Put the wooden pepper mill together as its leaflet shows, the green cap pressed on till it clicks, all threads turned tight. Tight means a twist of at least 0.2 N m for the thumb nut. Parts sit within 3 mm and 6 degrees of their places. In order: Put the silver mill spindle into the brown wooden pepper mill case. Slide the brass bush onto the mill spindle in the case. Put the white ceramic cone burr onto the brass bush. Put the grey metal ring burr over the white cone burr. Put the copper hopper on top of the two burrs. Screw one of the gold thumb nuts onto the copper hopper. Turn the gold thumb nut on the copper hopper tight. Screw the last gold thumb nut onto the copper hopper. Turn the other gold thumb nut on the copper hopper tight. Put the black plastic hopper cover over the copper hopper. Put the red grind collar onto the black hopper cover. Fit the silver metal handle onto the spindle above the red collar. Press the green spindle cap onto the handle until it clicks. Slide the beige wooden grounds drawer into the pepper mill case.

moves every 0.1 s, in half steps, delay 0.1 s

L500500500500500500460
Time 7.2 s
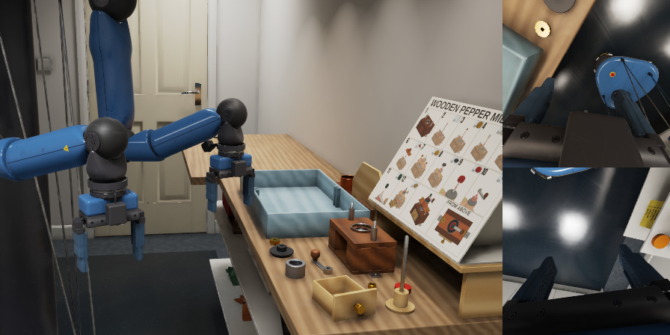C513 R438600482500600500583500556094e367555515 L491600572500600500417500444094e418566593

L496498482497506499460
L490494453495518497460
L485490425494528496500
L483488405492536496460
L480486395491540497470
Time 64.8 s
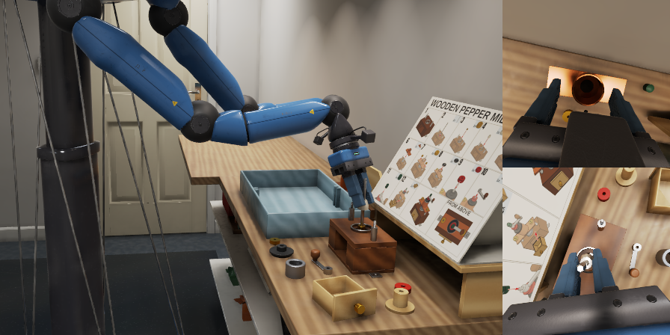C513 R569591550531588464423500436022e472545561 L591605708533594507520500402076e497552675

R498542501
R500524500
hold
hold
hold
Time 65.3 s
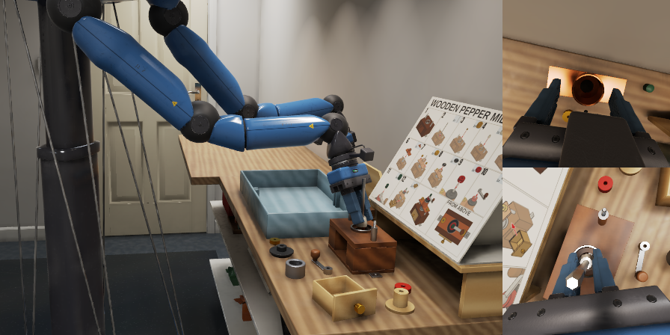C513 R569600550531588464423500436022e472545561 L591605708533594507520500402076e497552675

R498500501500500500510
hold
hold
hold
R500486500
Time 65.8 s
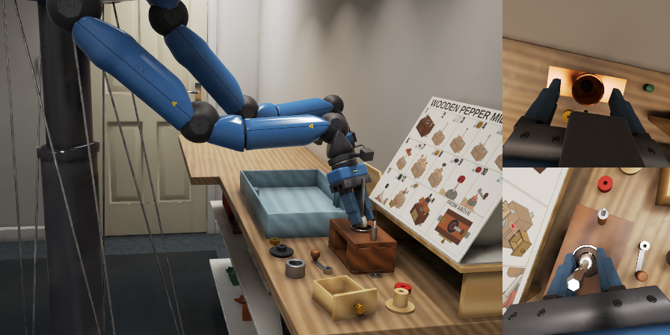C513 R569600550531588464423500436032e472545561 L591605708533594507520500402076e497552675

R500466500
R494454506
R483452518
R474456530
R468462536
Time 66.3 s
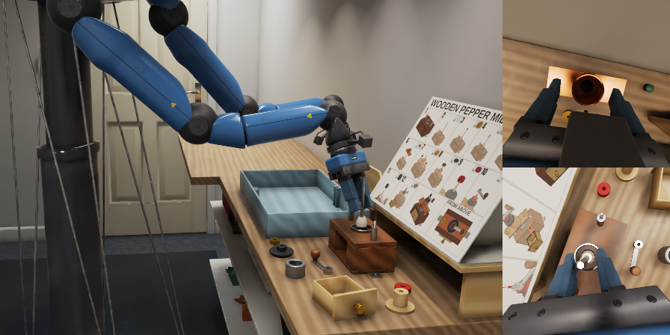C513 R568591551531588464423500436032e471546562 L591605707533594507520500402076e497552675

R460476530498500501540
R456490515498500501540
R448506496501502502540
R437520483501502502540
R433534463501502502540
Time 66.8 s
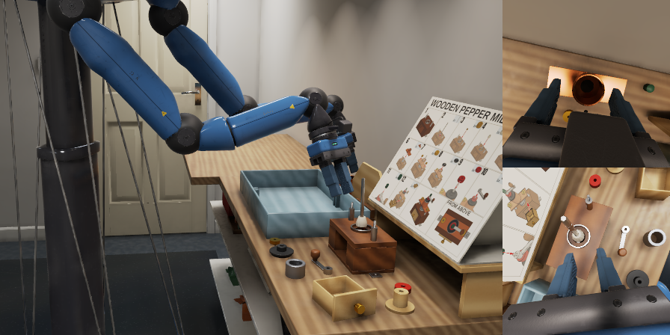C513 R556586557530588464423500436033e462553563 L591605708533594507520500402076e497552675

R439546444503504501534
R445554430503508501500
R447560423503508503500
R446562421503508503500
R447558425503508503500
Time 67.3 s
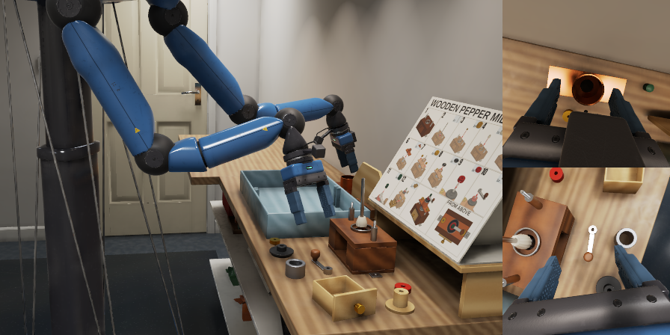C513 R540599541527589464420500440082e446564556 L591605708533594507520500402076e497552675

R452550434503506501500
R463538447501506502500
R476526466
hold
R499502498
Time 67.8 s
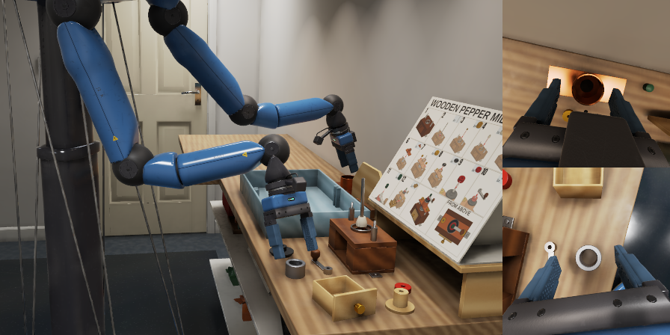C513 R528612525523591465417500444082e435569551 L591605707533594507520500402076e497552675

hold
hold
R500510500500500500478
R501522502
R501528502
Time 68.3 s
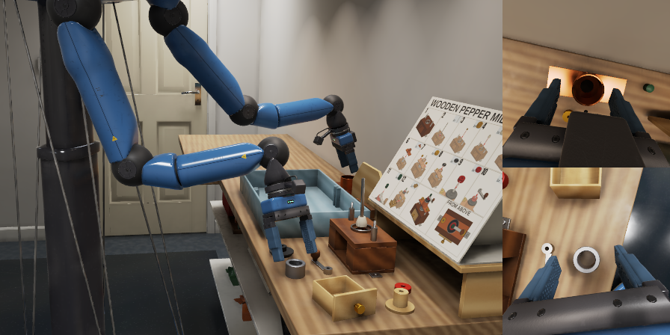C513 R528613525523591465417500444082e435569551 L591605708533594507520500402076e497552675

R501526502
R499516503
hold
hold
R499498498502500499460
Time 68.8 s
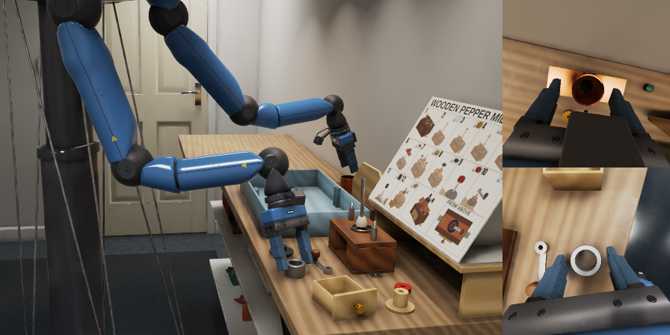C513 R528619525523591465417499444060e435569551 L591605708533594507520500402076e497552675

R499498498502500499460
R500500500500500500460
R500500500500500500490
R500500500500500500490
R500500500500500500490
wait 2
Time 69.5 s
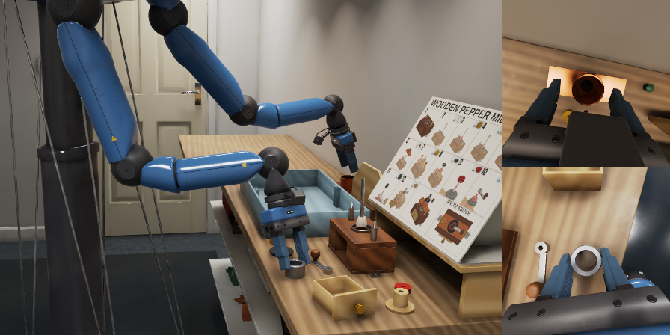C513 R528618525523591465417500444043e435569551 L591605708533594507520500402076e497552675

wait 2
R503476501
R506452504
R521430512499496498500
R535418522499490498500
R546410529500488500500
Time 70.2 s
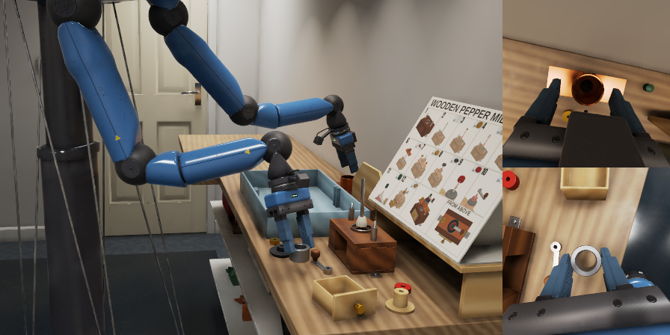C513 R532607527525591466418501442043e437568551 L591605707533594507520500402076e497552675

R553406533498486501500
R556404536498484501500
R556404534500486500500
R554404535500486500500
R553406533500484500500
